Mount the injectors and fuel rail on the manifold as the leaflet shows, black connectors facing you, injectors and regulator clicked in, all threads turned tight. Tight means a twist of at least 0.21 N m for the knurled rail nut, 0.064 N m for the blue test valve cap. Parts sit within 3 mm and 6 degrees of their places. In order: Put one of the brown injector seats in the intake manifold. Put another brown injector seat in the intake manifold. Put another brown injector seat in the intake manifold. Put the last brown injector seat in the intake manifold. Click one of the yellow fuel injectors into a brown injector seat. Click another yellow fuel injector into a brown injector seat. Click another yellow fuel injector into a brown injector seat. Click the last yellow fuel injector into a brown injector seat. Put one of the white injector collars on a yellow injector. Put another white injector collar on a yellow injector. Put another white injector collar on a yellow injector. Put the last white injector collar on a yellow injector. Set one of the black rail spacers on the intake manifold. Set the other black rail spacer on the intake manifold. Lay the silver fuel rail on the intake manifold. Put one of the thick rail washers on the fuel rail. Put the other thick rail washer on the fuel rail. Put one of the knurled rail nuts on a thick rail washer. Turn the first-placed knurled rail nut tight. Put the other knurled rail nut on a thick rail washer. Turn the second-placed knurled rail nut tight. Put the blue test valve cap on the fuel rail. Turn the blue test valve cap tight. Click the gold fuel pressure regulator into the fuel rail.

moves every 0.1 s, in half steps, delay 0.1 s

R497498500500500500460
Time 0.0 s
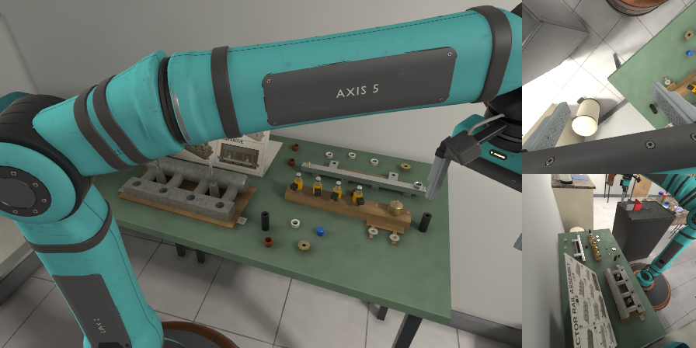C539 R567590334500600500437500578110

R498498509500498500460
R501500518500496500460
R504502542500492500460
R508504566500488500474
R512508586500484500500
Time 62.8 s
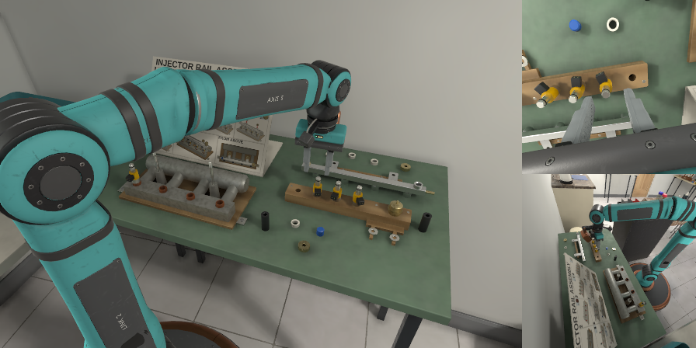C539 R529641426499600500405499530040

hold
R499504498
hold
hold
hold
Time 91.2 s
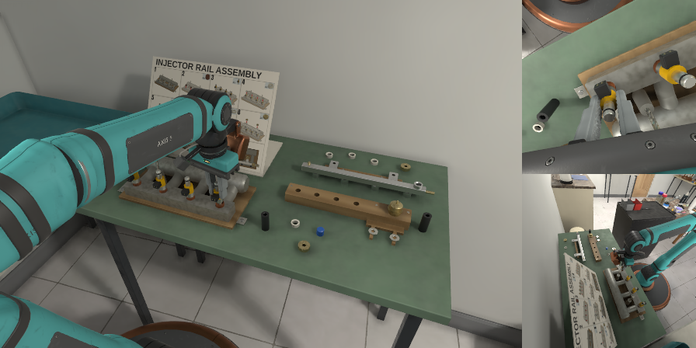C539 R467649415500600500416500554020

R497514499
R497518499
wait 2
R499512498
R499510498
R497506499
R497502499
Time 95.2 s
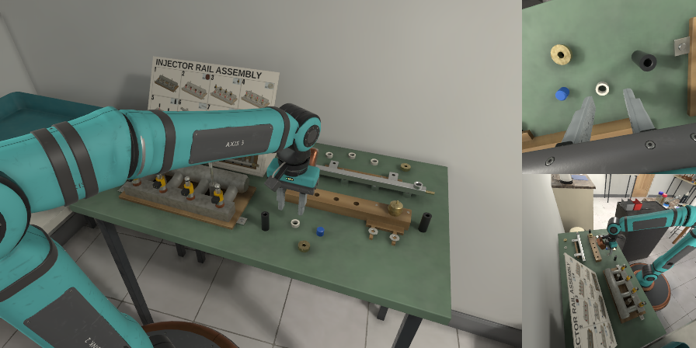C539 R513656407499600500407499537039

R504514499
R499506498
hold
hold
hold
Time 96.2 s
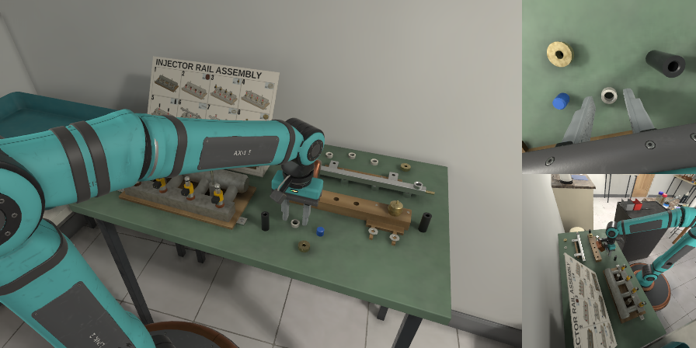C539 R515664406500600500407500536039

R497514499
R497508499
hold
hold
hold
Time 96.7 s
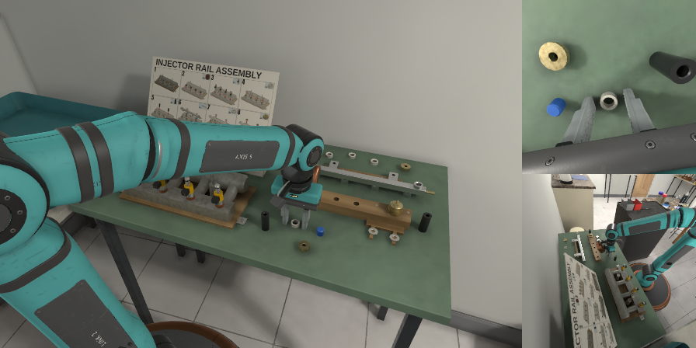C539 R514667406500600500407500536039

R500498500500500500460
hold
hold
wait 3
R499484498
R497470499
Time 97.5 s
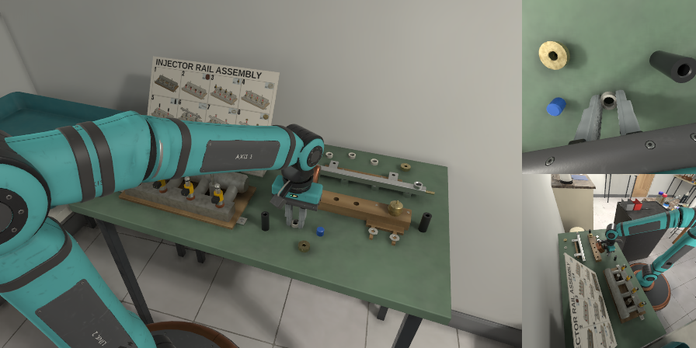C539 R515667407500600500407500536020

R494452500
R484444502
R462436508
R440432517
R415430525
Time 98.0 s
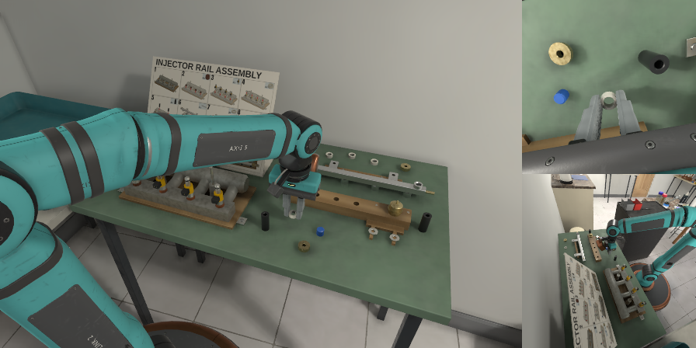C539 R512658407500600500407500536020

R399428528
R390430532
R388432531
R386434534
R385436534
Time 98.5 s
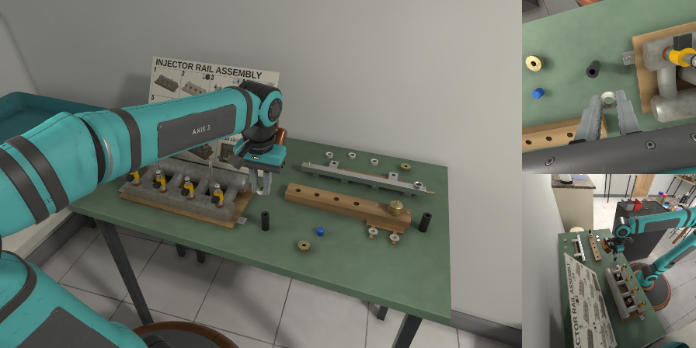C539 R491643414501600499407501536020

R381452536
R375472536
R370488536
R368496536
R369498538
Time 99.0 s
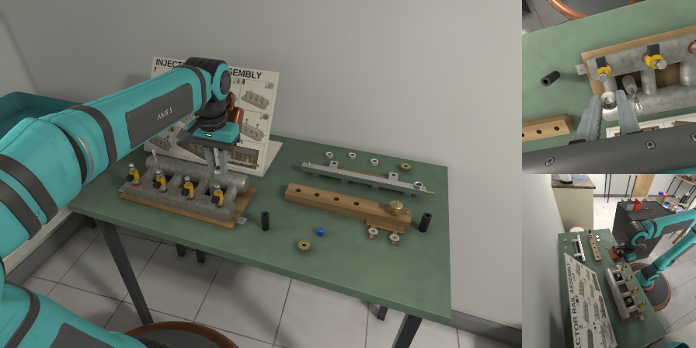C539 R465634421501600500407501536020

R369498538
R369498538
R369500538
R369500538
R369500538
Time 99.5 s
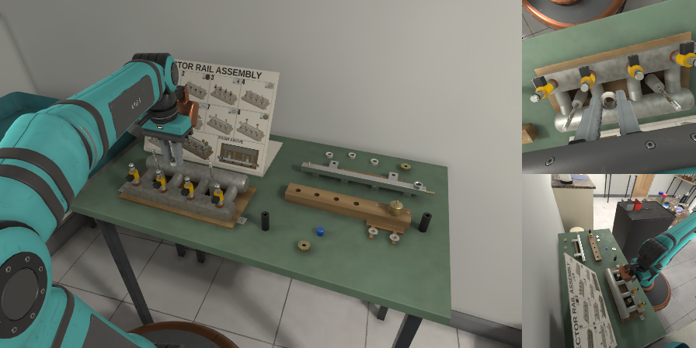C539 R437634430501600500407501536020

R373500537
R382502533
R411510524
R442518516
R471518507
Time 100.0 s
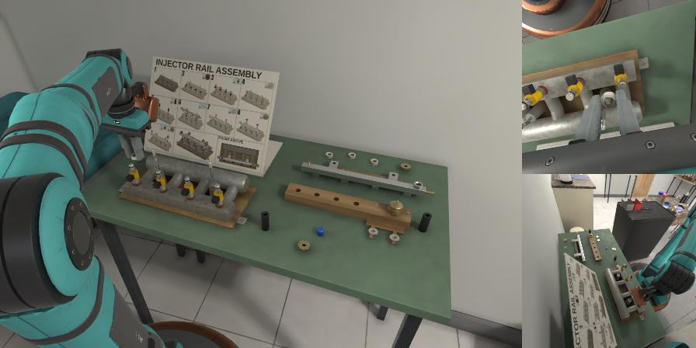C539 R411634438501600500407501536020

R488516502
hold
R499504498
hold
hold
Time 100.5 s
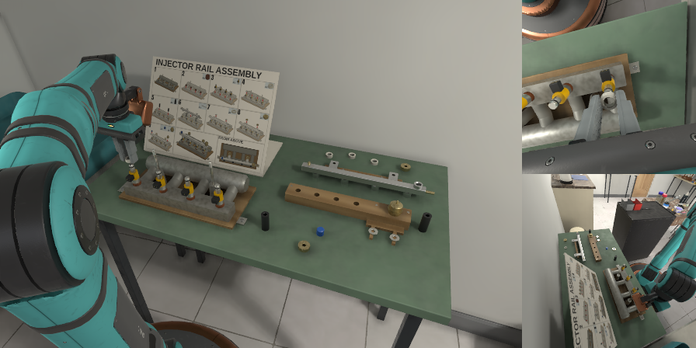C539 R407638439500600500407500536020

hold
R499504496
R498510494
R498514494
R499514496
R501518497
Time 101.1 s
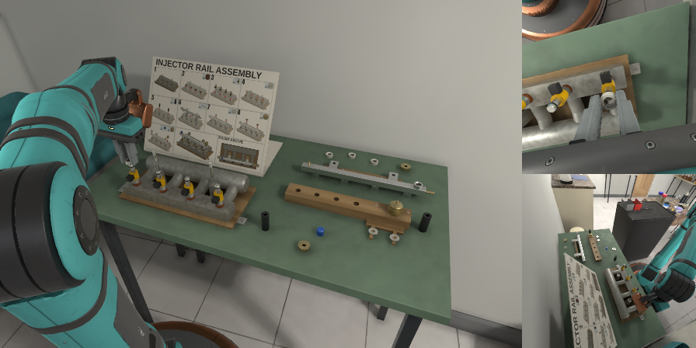C539 R407639438500600500407500536020

R501522497
R499524498
R499522498
R499518498
hold
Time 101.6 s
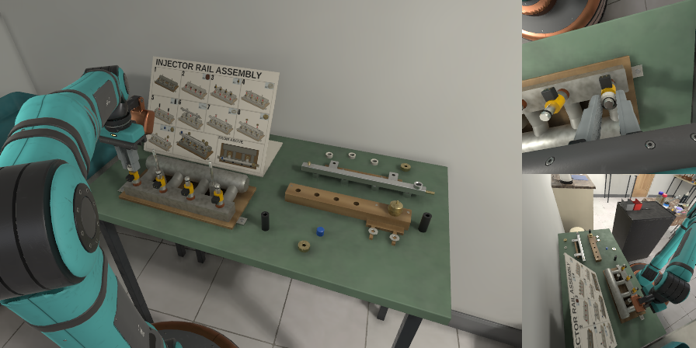C539 R407644438500600500407500536020

R499504498
hold
hold
hold
R499498498499500498516
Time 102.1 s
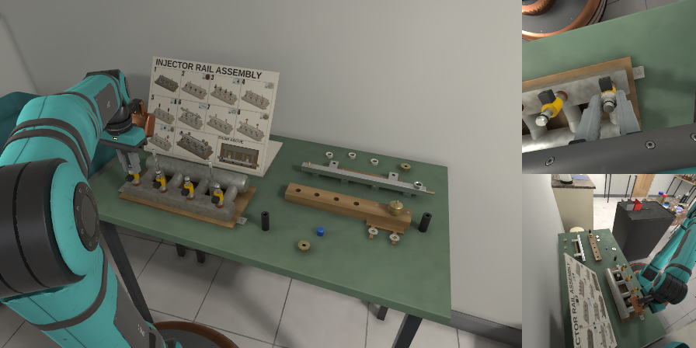C539 R407646438500600500407500536020

hold
hold
hold
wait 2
R499484498
R499470498
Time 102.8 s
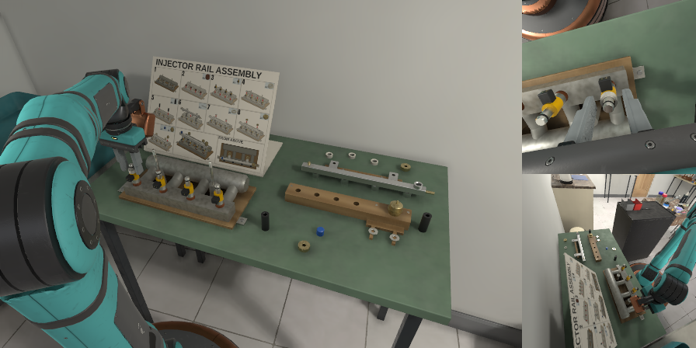C539 R407646438500600499407501536036

R503452497
R509442496500502500504
R529438502500506500500
R554438507500512500500
R585446513500518500500
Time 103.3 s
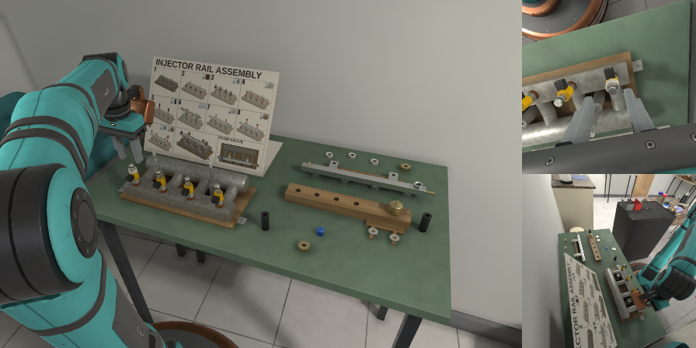C539 R410635439500600500408500538040

R608456514500524500500
R625474517500526500500
R631494519502528499500
R633510519501528497500
R634518518501530497500
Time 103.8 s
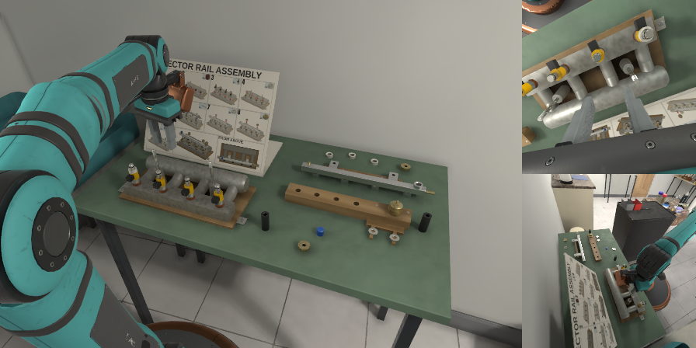C539 R435629443499600500416499555040

R633520518501530497500
R633522518500528497500
R635522518500528497500
R635522518500528497500
R636524518500530497500
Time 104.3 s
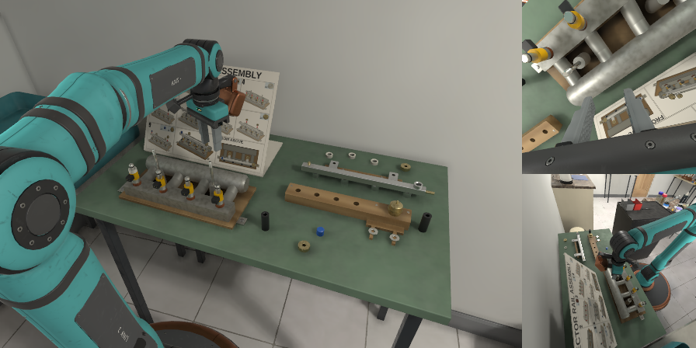C539 R464634447499600500430499572040

R634524518500530497500
R632526518500528497500
R632526519500528497500
R632530518500528497500
R632530521501528498500
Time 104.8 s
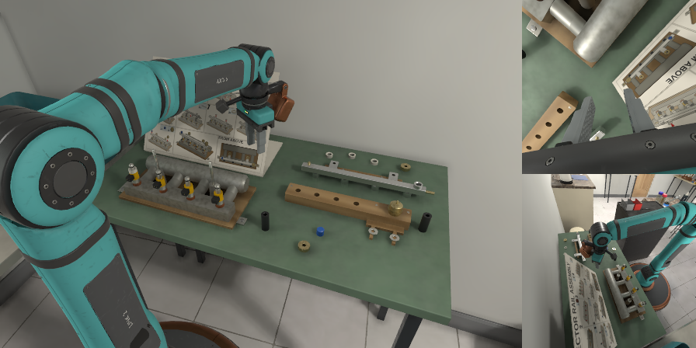C539 R493639452499600500447500585040

R627532533501526498500
R620534546501524498500
R615536560499522497500
R612536569499520497500
R608536573501518498500
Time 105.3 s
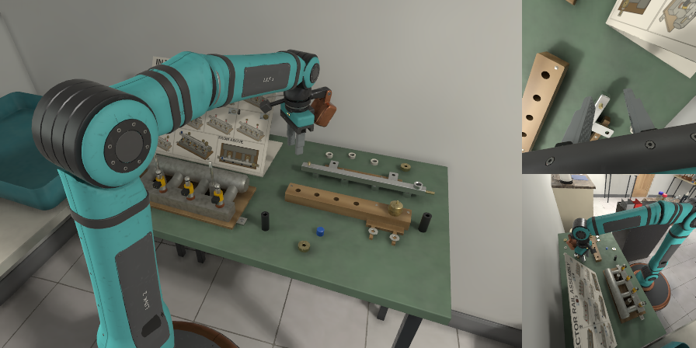C539 R520647461500600500464500593040

R605538573500518500500
R603538570500518500500
R595538565501518498500
R572536549501512498500
R542534529500508498500
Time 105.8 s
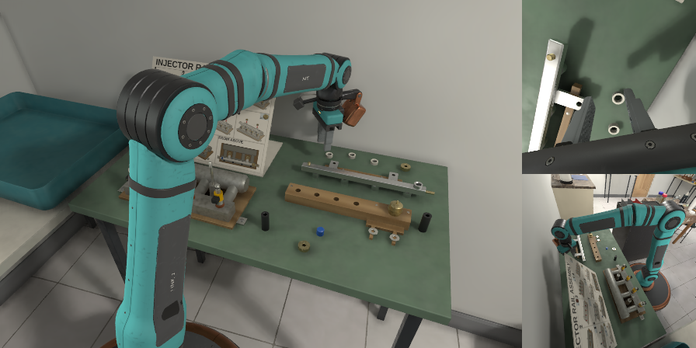C539 R543655477500600499478500597040

R520524513
R507516504
R502508500
hold
R498500498
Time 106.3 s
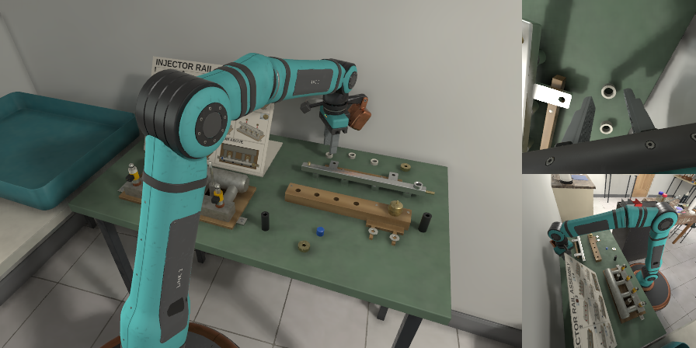C539 R547660480500600499480501598040

hold
hold
R498508498
R498520498
R498530498
R500530500502500500500
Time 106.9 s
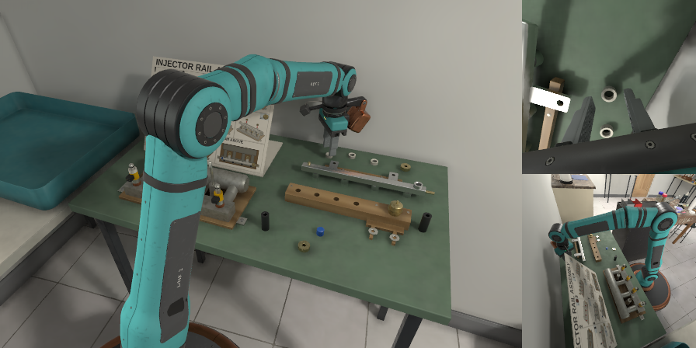C539 R547663479500600499480501598040

R500522498
R500514498
R500506498
hold
R498500498
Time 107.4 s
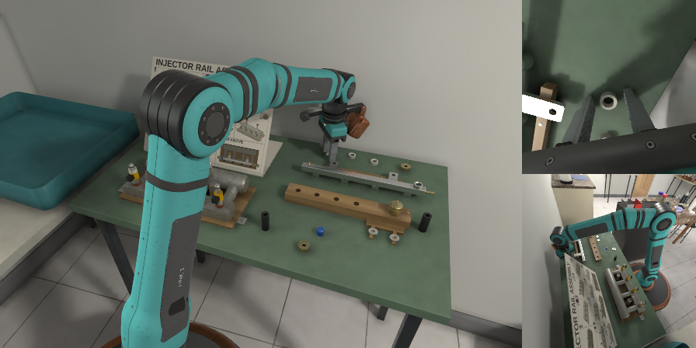C539 R547667480500600500480500598040

R498498498500500500460
hold
hold
hold
hold
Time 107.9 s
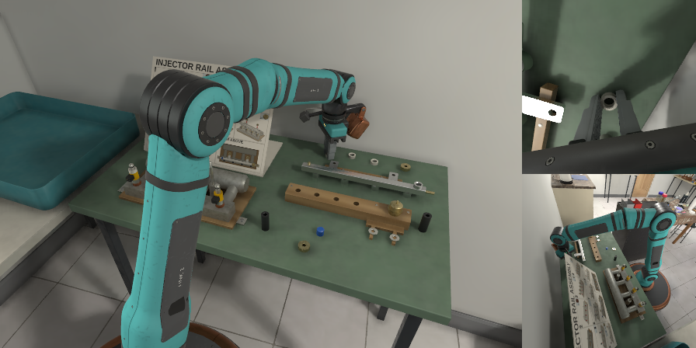C539 R547667480500600500480500598020

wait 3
R500486498
R498472498
R495454495
R488446489500498500500
R468444475500494500500
R447446462500490500500
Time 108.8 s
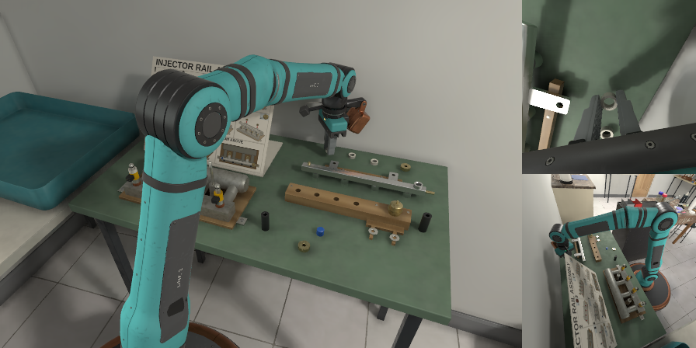C539 R546661479500600500479500598020

R424450446500488500500
R409452435500486500500
R403454429500484500500
R400456428499484502500
R399460429499484502500
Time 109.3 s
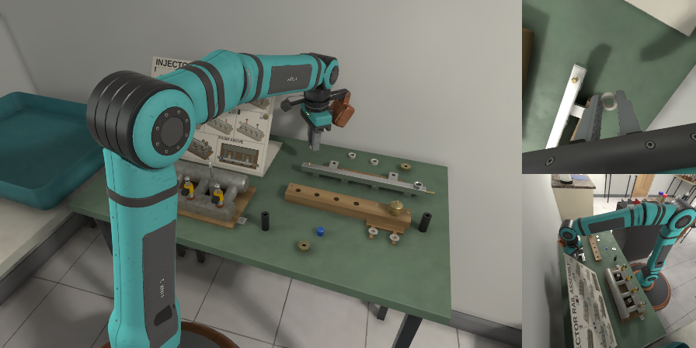C539 R530651468500600500470500596020

R397464429499484502500
R392470435500484500500
R387476443500486500500
R382482457500488500500
R379484468499490502500
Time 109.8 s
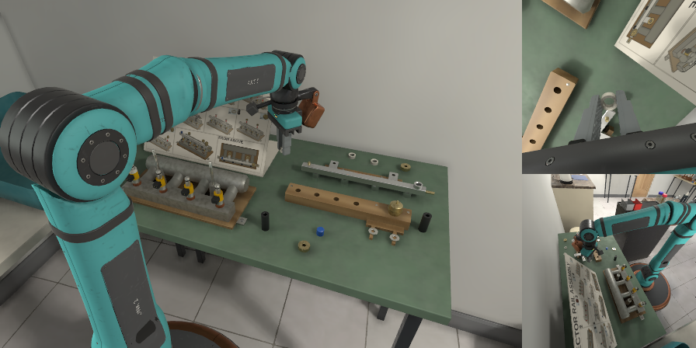C539 R507644454501600500459500591020

R375484475499492502500
R373484478499492502500
R372482478499492502500
R372484477501492503500
R374484478501492503500
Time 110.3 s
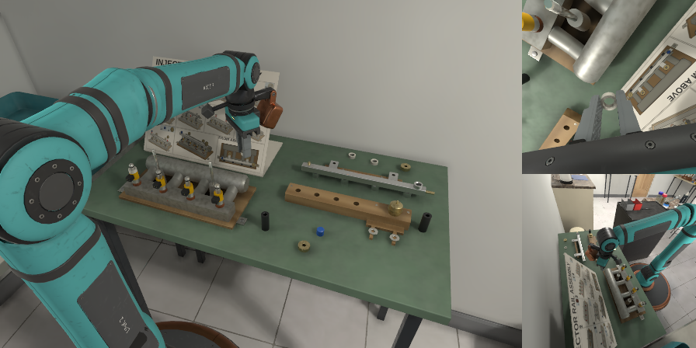C539 R480641448501600499453501588020

R375484474501492503500
R375482468499490502500
R377480461499486502500
R379480453500484500500
R383480449502482501500
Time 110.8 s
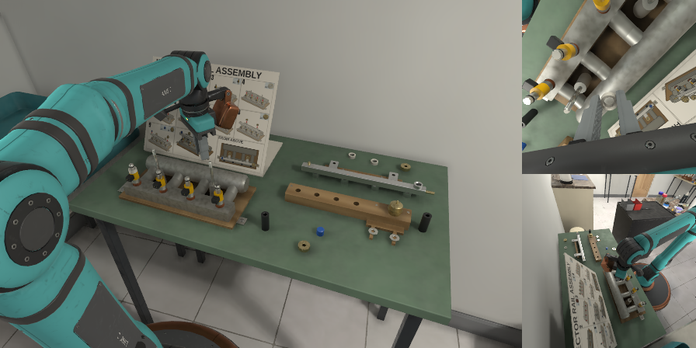C539 R452638442501600499446501584020

R389482450501484503500
R399488455500484503500
R427500467
R455510480499494502500
R479514491
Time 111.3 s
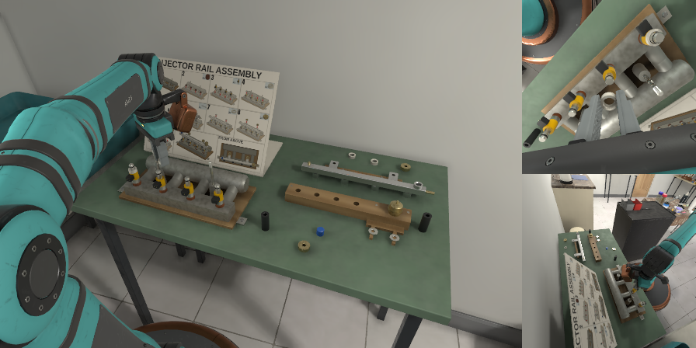C539 R430635432501600500437500577020

R491512498
R497506500
hold
R498500499
hold
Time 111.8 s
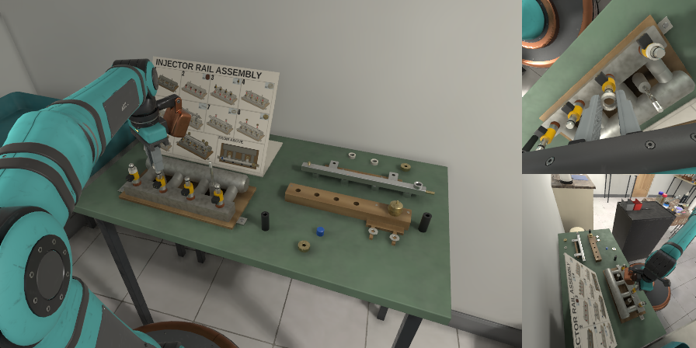C539 R427638431500600499436500577020

hold
R498506499
R497512497
R498516496
R498514496503498500500
R500518497
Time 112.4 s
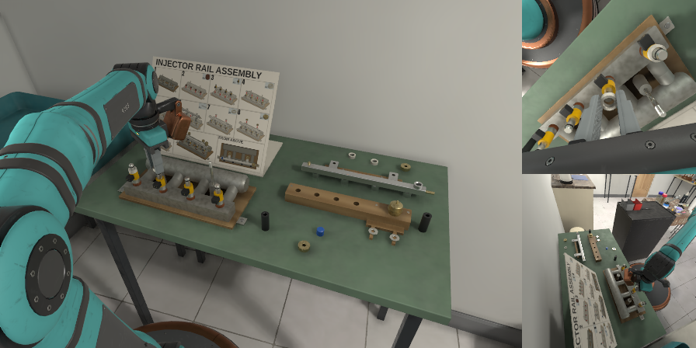C539 R427640431500600499436500577020

R498524499
R498526499500500500500
R498524499
R498518499
R498510499
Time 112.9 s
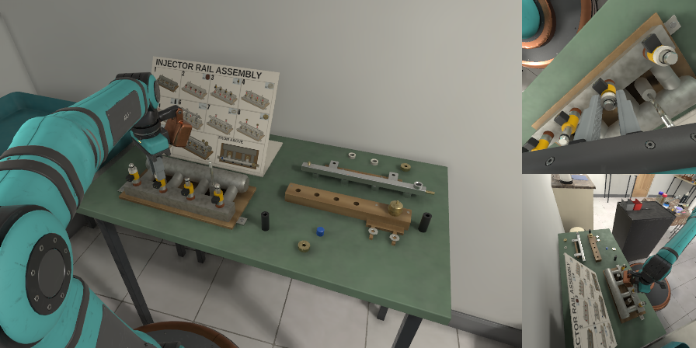C539 R427645431500600500435500576020

R498504499
hold
R498500499
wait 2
R500498497500500500516
hold
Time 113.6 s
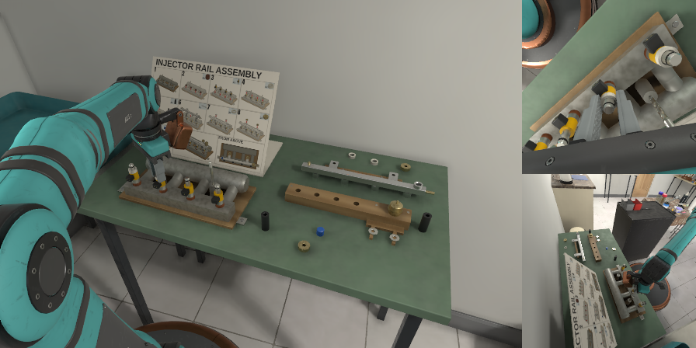C539 R427646431500600500435500576020

hold
hold
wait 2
R498486499
R500472500
R502452501
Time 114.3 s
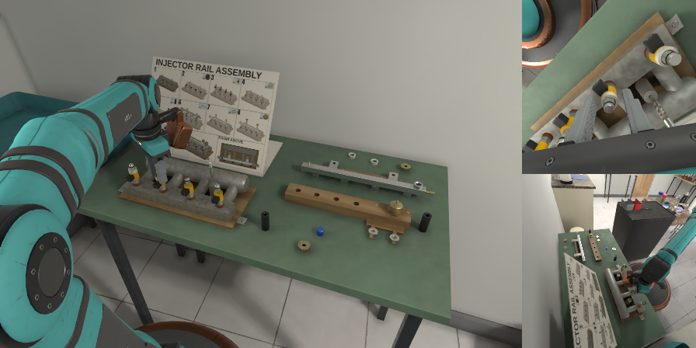C539 R427645431500600500435500576036

R509442502500502500504
R528442508500506500500
R554450517500512500500
R584458528500518500500
R607464536500522500500
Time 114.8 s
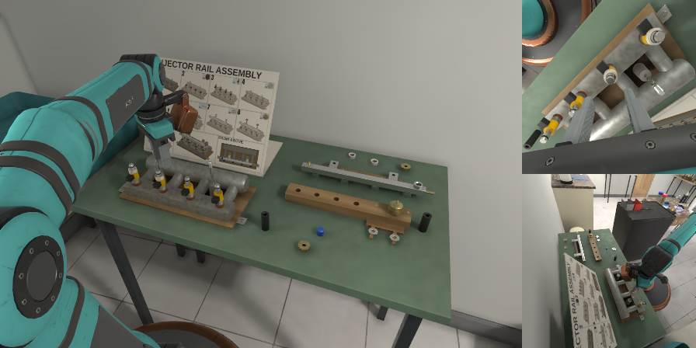C539 R433634433500600500439500579040

R619466541498524499500
R624472542499524497500
R625482542499526497500
R627492540501526498500
R629500542501526498500
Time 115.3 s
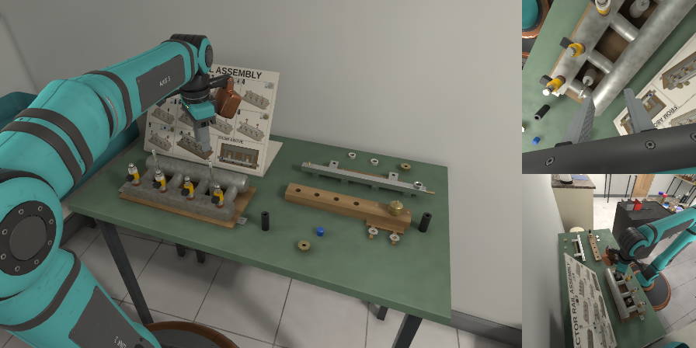C539 R459628442499600500455500589040

R630504543501526498500
R629506544499526497500
R628506541499526497500
R627506542499526497500
R629506543501526498500
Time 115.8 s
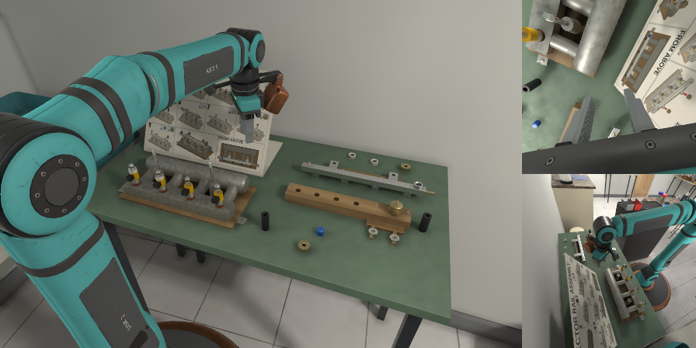C539 R487629452499600500473500596040

R630508542501526498500
R628512542500526498500
R627520541500526498500
R624528541500524498500
R623538540500524498500
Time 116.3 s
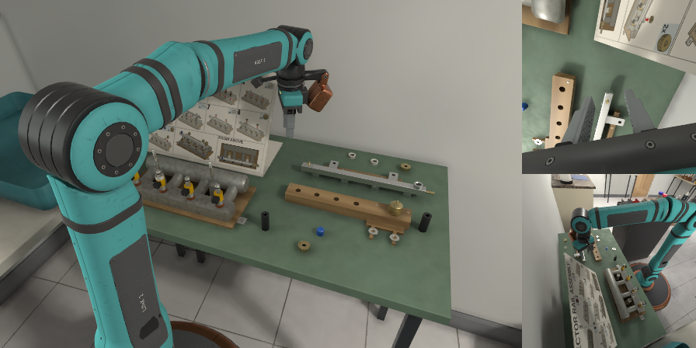C539 R515632461499600500493500600040

R620546541500524498500
R617554539500524498500
R615558538500524498500
R612560538500524498500
R612562538502524498500
